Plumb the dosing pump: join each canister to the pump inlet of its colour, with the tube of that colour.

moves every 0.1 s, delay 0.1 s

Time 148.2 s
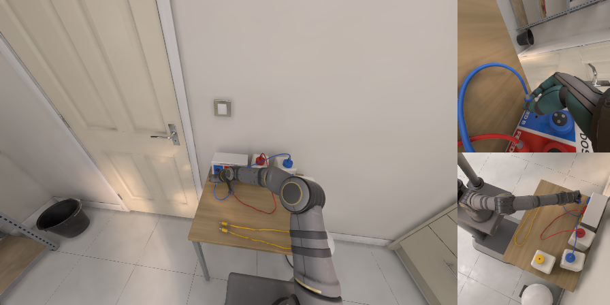C538 R482668390508587548401500515003t514530605i513552606m506538553e546588311

hold
hold
hold
R501499506502496500500
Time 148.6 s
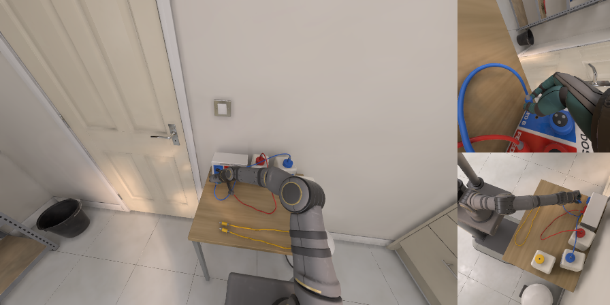C538 R482668390508587548401500515003t513530604i513552606m506538553e546588311

R501499511505492499500
R502500514506491499500
R502500513505492500500
hold
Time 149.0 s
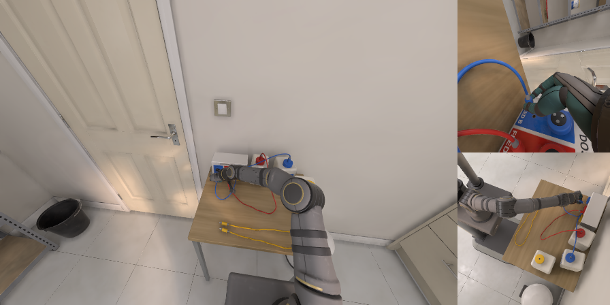C538 R482668393505585553400501508003t513530604i513552606m506538553e548591312

R502499504502498500500t499512496i502486495
hold
hold
hold
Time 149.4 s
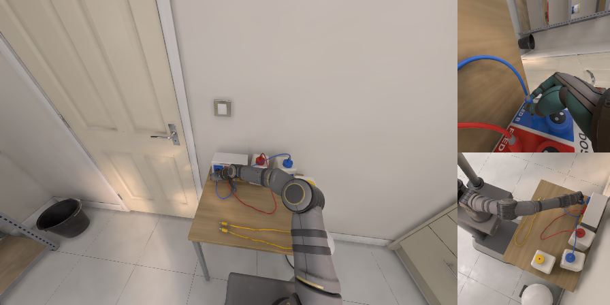C538 R482668395503584555400500505003t511530604i513551606m506538553e550594313

hold
hold
Rt502513496i502487496
hold
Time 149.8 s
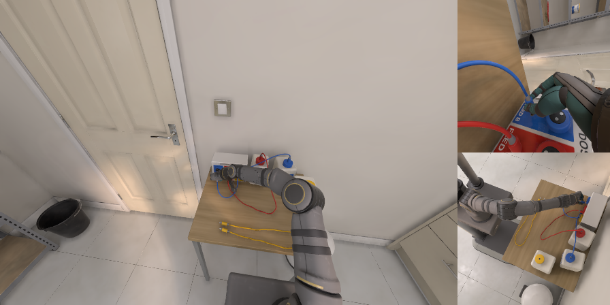C538 R482668395503584555400501505003t511529604i513551606m506538553e550594313

hold
hold
R502500500
R503501500
hold
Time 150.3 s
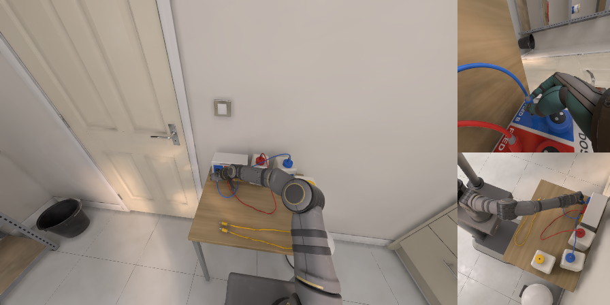C538 R483668395503584555400501505003t511530604i513552606m506538553e550594313

R502501501
R502500502
R502500504
R501499504t503513496
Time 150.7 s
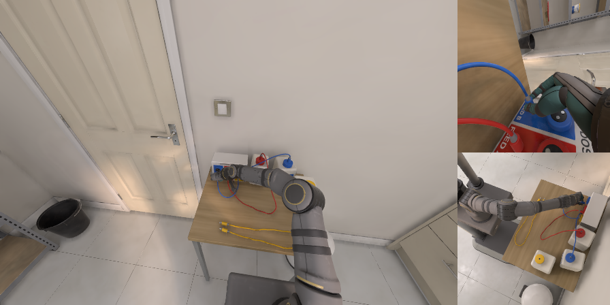C538 R483668395503584555400501505003t511530604i513552606m506538553e550594313

R501499504
hold
hold
hold
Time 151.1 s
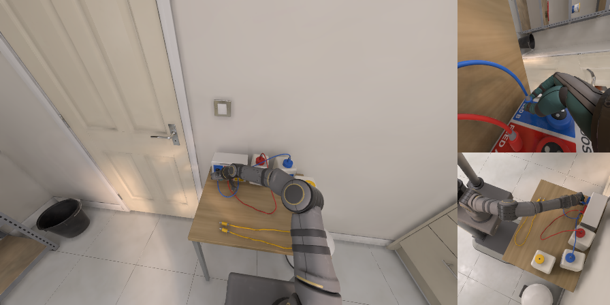C538 R483668396503584555400501505003t511530605i513552606m506538553e550595314

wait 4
R500499502
R501499504
R501500505
R502500506
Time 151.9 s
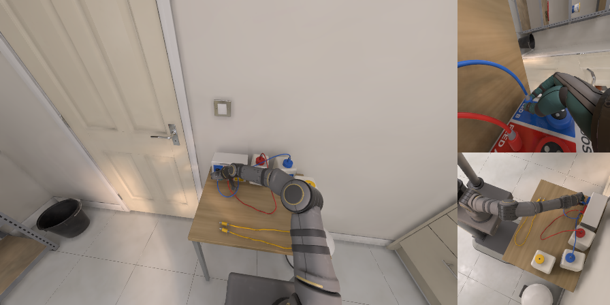C538 R483668397503584555400501505003t512529605i513551606m506538553e550595314

R503500506t501514495i503486495
R503500507t501516494i503483493
R503498507t500519493i503481492
R503496507t500521492i503479491
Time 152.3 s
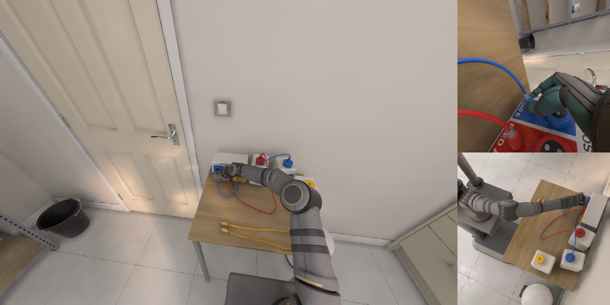C538 R483668398503584554400501505003t514530605i514551606m506538553e549597315

Rt500523490i504477490
Rt500525489i505475488
R502499502
R501500500
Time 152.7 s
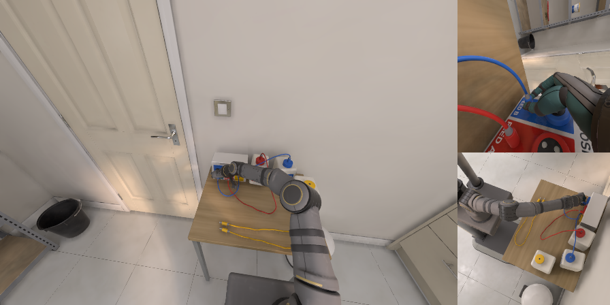C538 R484668399503584554400501505002t514530605i514551606m506538553e549597315

hold
R501500500
R501500500
hold
hold
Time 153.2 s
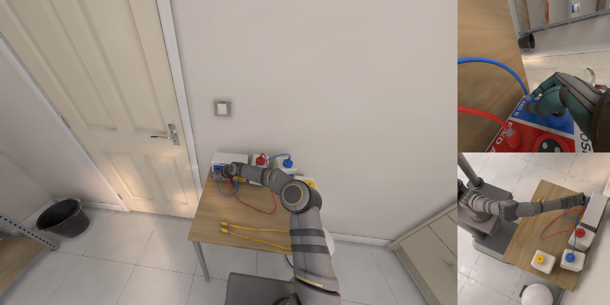C538 R484668398503584555400501505002t513530605i513551605m506538553e549596314

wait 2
Rt500513496i502487496
Rt499500500i500499500
Rt500499500i500501500
Rt500499500i500501500
Rt500498499i500502499
Rt500498500i500502500
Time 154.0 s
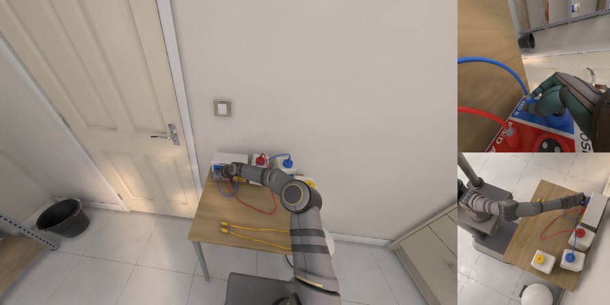C538 R484668398503584555400501505006t513528605i513553606m506538553e549596314

Rt500494499i500504499m500498503
Rt500496500i500503500m500500505
Ri500501500m499500505
Ri500499500m499500505
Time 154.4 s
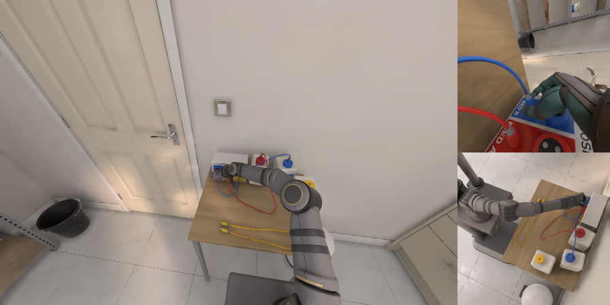C538 R484668398503584555400501505011t513523604i513557605m506537556e549596314

R499499497m500499504
R498500492m500499503
R497500488m500500503
R498500487
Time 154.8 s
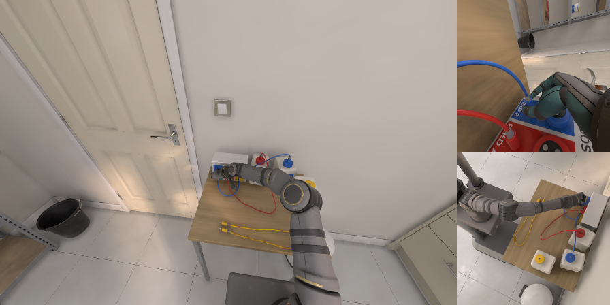C538 R483668397503584555400501505011t513523605i513556605m505536560e549596314

R499499490
hold
hold
hold
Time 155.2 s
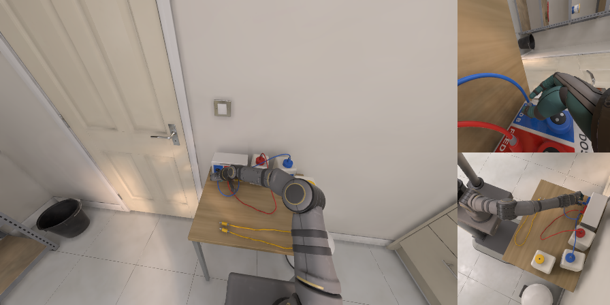C538 R482668394503584555400501505011t513523605i513556605m505537562e550593313

Rt500501500
Rt501508498i501493498m500500499
Rt500502500i500498500m500500501
Rt500505499i500495499m500499500
Rt501512497i501489497m500500498
Rt500501500i500499500m500501500
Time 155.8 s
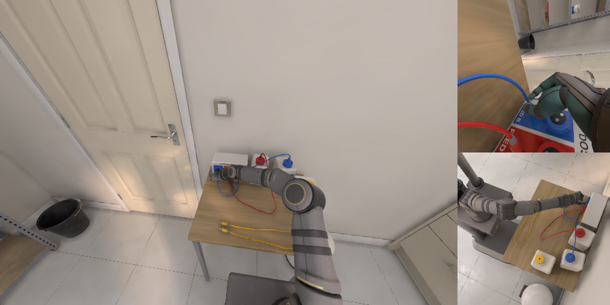C538 R482668394503584555400501505005t513527604i513553605m505536562e550593313

Rt501508498i501493498m500500499
Rt499493502i499506502m500500502
Ri499506502m500500501
Rt499492502i499507502
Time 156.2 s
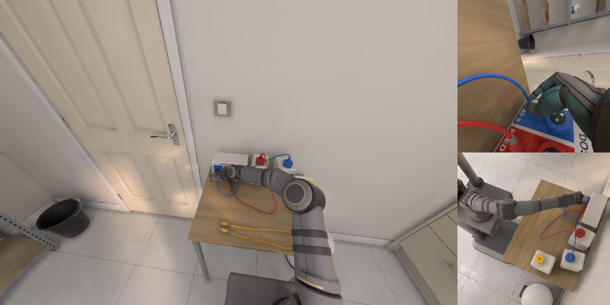C538 R482668394503584555400501505000t513531603i513549604m505536561e550593313

Rt500497500i500502500
hold
Rt500506500i500495500
Rt500506500i500495500
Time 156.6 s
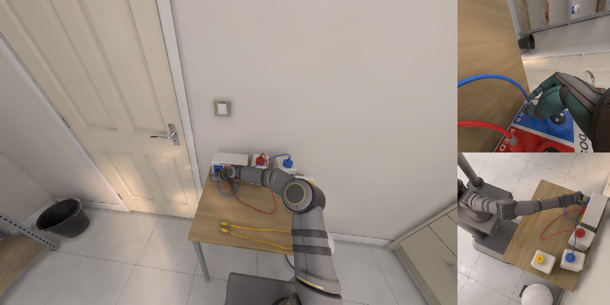C538 R482668394503584555400501505008t512525605i513553605m505537562e550593313

R500500500t500506500i500495500
Rt500506500i501493500
Rt500506500
Rt500502499i500497499
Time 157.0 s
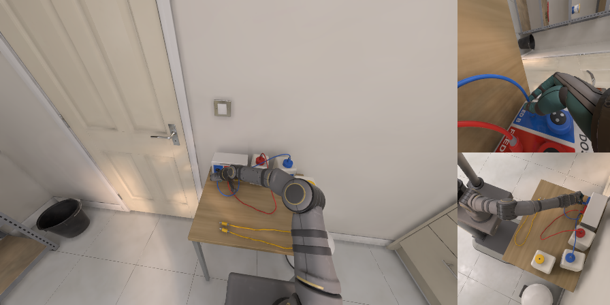C538 R482668394503584555400501505000t513530605i513548606m505537562e550593313

Rt501509497i502490497m500500499
Rt501514495i502486495m500500497
Rt501516495i503484495
Rm500500497
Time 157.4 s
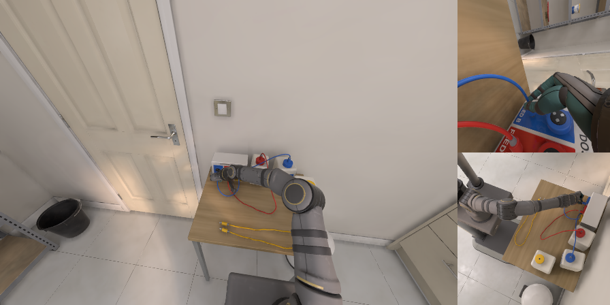C538 R482668394503584555400501505000t513531605i513547606m505537561e550593313

Rm500500497
hold
hold
R502499503t501522492i501480491m500500497
R504499506t502528487i502474486
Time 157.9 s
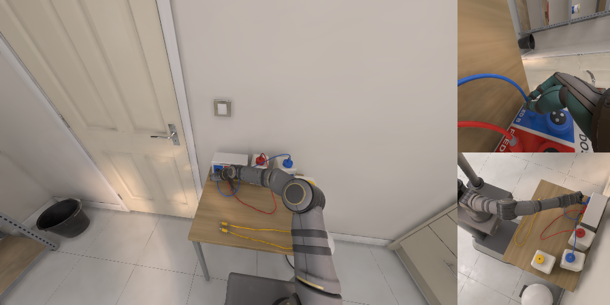C538 R482668394503584555400500506000t514531605i516546606m505537557e550593313

R505500507t502529487i503473486
R506501508m500500498
R506501509
R506500510
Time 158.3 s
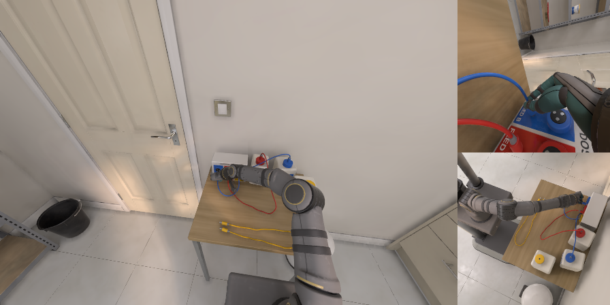C538 R483668395503584554400501505000t514533605i514547606m505537555e550594314

R507497511
R507495512
R508495512m500501499
R508497512
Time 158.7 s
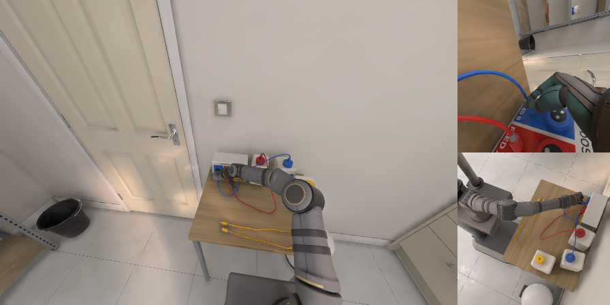C538 R484668396503584554400501505000t516533605i514548607m505537554e550595314

R509500513
R509503514
R510503513
hold
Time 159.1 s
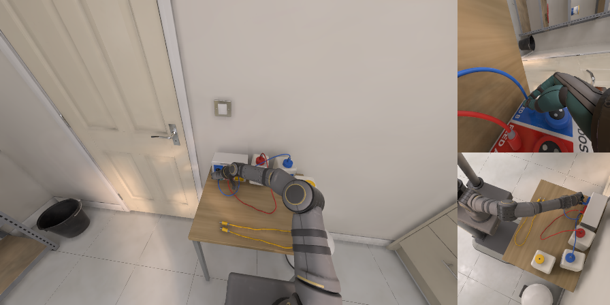C538 R484667396502584554400500504000t517534605i514548607m505538553e551596315

R508501513
R506501512
R503501509
R501501506
